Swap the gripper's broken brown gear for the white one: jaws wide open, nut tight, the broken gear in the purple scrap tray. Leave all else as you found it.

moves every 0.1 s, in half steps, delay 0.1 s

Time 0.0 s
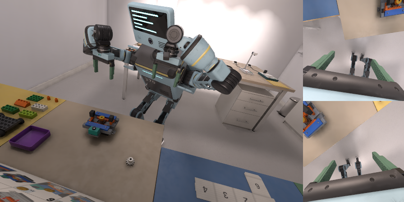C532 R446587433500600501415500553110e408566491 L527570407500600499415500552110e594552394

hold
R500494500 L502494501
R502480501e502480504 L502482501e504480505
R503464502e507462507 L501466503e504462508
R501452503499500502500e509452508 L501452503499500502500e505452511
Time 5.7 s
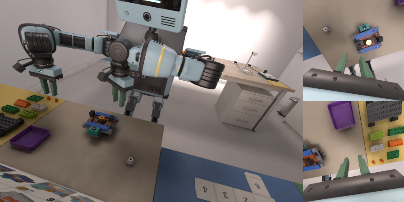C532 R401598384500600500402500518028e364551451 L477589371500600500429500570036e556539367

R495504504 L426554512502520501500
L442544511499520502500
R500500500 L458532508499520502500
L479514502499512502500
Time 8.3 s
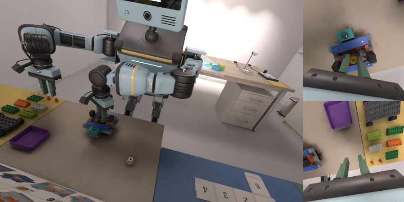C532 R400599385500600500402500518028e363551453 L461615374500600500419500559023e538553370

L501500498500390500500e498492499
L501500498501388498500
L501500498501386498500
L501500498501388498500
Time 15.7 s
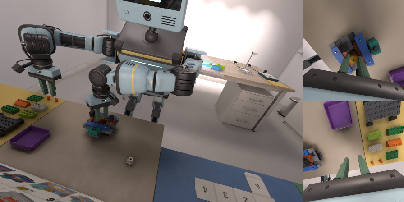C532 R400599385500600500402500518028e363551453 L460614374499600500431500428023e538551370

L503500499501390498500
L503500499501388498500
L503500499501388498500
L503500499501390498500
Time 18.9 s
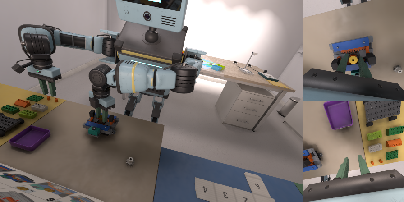C532 R400599385500600500402500518028e363551453 L461614374500600500576500435031e537549371

L500500500500606500500
L500500500499606502500
L500500500499608502500
L500500500500608500500e497500501
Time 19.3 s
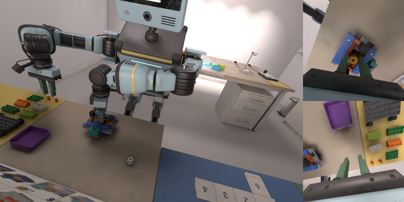C532 R400599385500600500402500518028e363551453 L461614374500600500506500400031e538550370

L500500500500606500500
L500500500499608502500
L500500500499606502500
L500500500500608500500
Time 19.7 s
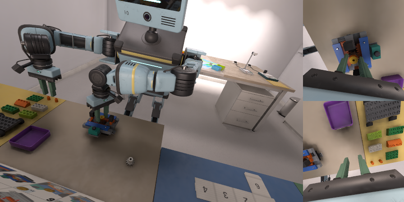C532 R400599385500600500402500518028e363552453 L461614374500600500432500427031e538551370

L500500500500606500500
L500502500499608502500
L500502500499608502500
L500500500500608500500
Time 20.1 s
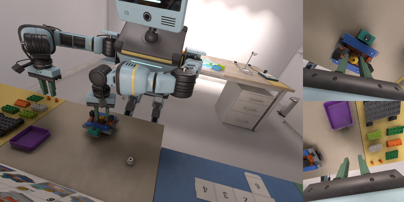C532 R400599385500600500402500518028e363552453 L461614374499600500400499498031e538553370

L500498500498608499500
L500500500500606500500
L500500500500600500500
L500500500500562500500e500496500
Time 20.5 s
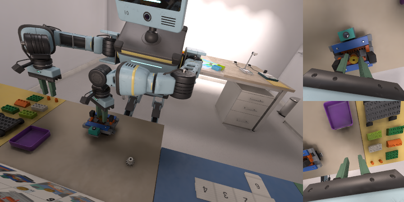C532 R400599385500600500402500518028e363552453 L461614374500600500428500570031e538554370

hold
L500500500500504500500
L500500500500500500469
hold
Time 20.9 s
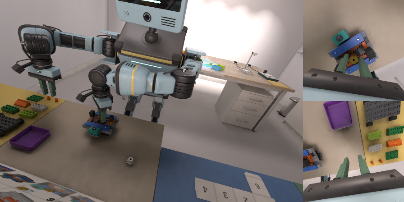C532 R400599385500600500402500518028e363552453 L461614374500600500443500582031e538553370

hold
hold
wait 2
L501500498500468500500
L501500498500432500500
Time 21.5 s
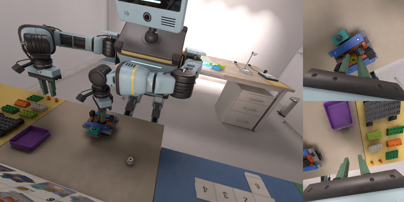C532 R400599385500600500402500518028e363552453 L461614374500600500440500580023e538553370

L501500498500408500500
L501500498500396500500
L501500498501390498500
L501500498501388498500
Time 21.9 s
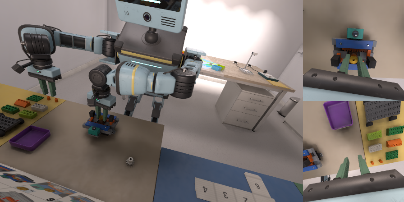C532 R400599385500600500402500518028e363552453 L461614374500600500403500523023e538553370

L501500498501388498500e499486502
L501500498501388498500
L502500497501388498500
L502500497499390497500
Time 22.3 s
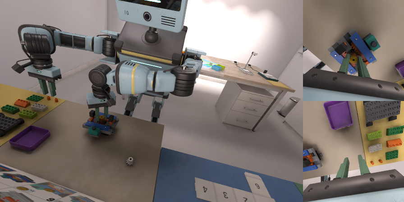C532 R400599385500600500402500518028e363552453 L460614374499600500418500443023e538551370

L504500498499390497500
L503500499501388498500
L503500499501388498500
L503500499501388498500
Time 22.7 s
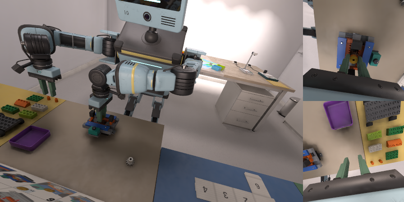C532 R400599385500600500402500518028e363552453 L460614374499600500486500401023e538551370

L503500499501390498500
L503500499501390498500
L503500499503388499500e499486502
L503500499503388499500
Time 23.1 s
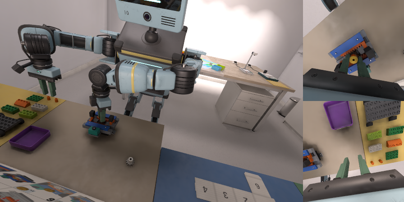C532 R400599385500600500402500518028e363552453 L460614374499600499563500423023e537549371

L503500499503388499500
L502500501503388499500
L502500501501390498500
L502500501501388498500
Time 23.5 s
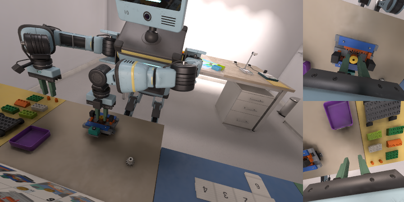C532 R400599385500600500402500518028e363551453 L460614374500600500600500495023e537547371

L502500501501390498500
L502500501501390498500
L502500501503396499500e495482504
L500500500503410499500
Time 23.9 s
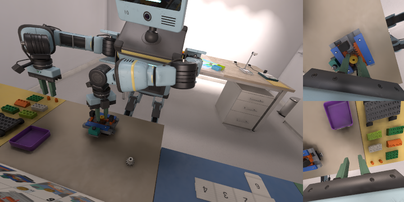C532 R400599385500600500402500518028e363551453 L461614374500600499572501570023e537545371

L500500500501442498500
L500500500501476498514
L500500500501492498508
hold
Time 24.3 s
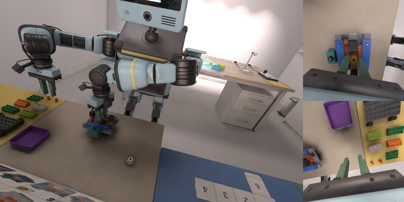C532 R400599385500600500402500518028e363551453 L461614374500600500542500591032e536543372

hold
L500500500500508500500
L500500500500546500500
L500500500499586502500
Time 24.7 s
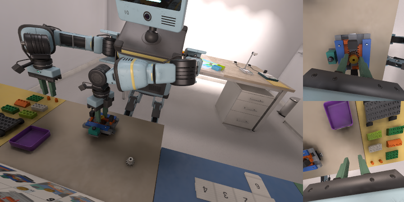C532 R400599385500600500402500518028e363551453 L461614374500600500548500588031e536543372

L500500500499604502500
L500500500500606500500
L500500500500606500500
L500500500499608502500
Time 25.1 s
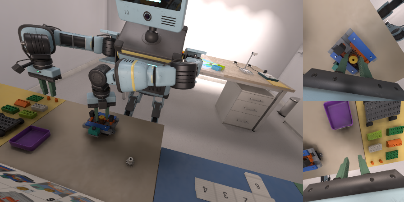C532 R400599385500600500402500518028e363551453 L461614374500600500595500530031e537545371

L500500500499608502500
L500500500500608500500
L500500500500606500500
L500500500500608500500
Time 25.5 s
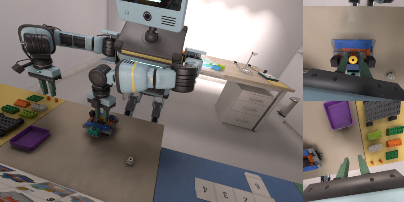C532 R400599385500600500402500518028e363551453 L461614374500600500588500453031e537548371

L500500500499608502500
L500500500499608502500
L500500500500608500500
L500500500500606500500
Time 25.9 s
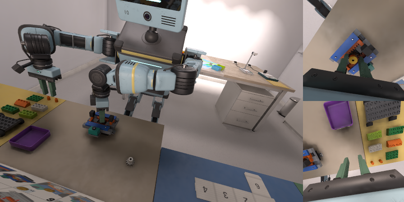C532 R400599385500600500402500518028e363551453 L461614374500600500525500403031e538550370

L500500500499606502500
L500500500499606502500
L500500500500606500500
L500500500500608500500e500496500
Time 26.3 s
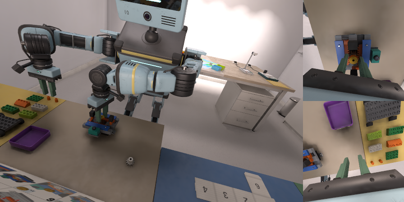C532 R400599385500600500402500518028e363551453 L461614374500600500449500414031e538552370

L500500500500608500500
L500500500500608500500
L500500500499608502500
L500500500499608502500
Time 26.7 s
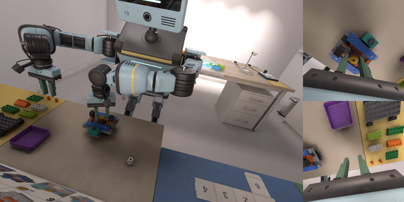C532 R400599385500600500402500518028e363552453 L461614374500600500402500478031e538552370

L500500500500606500500
L500500500500606500500
L500500500500608500500
L500500500500600500500
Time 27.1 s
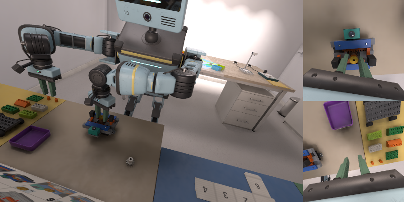C532 R400599385500600500402500518028e363552453 L461614374500600500416500554031e538553370

L500500500500564500500
hold
hold
L500500500500500500469
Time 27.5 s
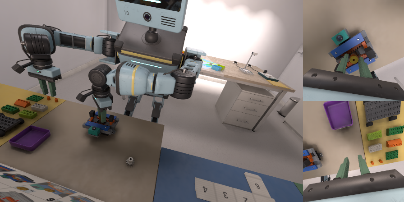C532 R400599385500600500402500518028e363552453 L461614374500600500443500582031e538554370

hold
hold
hold
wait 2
L501500498500466500500
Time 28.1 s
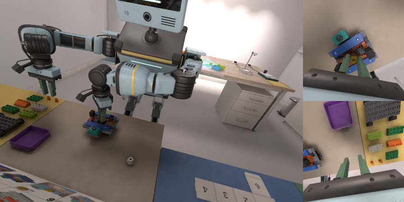C532 R400599385500600500402500518028e363552453 L461614374500600500443500582023e538554370

L501500498500432500500
L501500498498410499500
L501500498500396500500e500488500
L501500498500388500500
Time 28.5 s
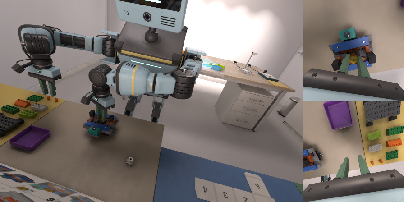C532 R400599385500600500402500518028e363552453 L461614374500600500415500552023e538554370

L501500498501388498500
L501500498501388498500
L501500498501388498500
L502500497501388498500
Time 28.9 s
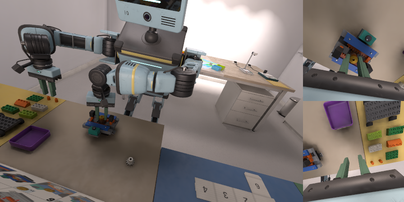C532 R400599385500600500402500518028e363552453 L460614374499600500404500472023e538552370

L502500497501388498500
L504500498501388498500
L503500499501388498500
L503500499501388498500e496486502
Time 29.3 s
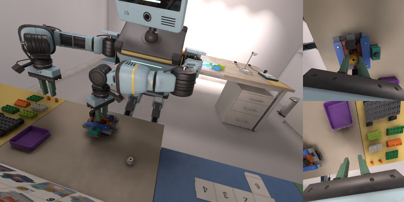C532 R400599385500600500402500518028e363552453 L460614374499600500456499410023e538551370

L503500499502388497500
L503500499502390497500
L503500499501390498500
L503500499501388498500
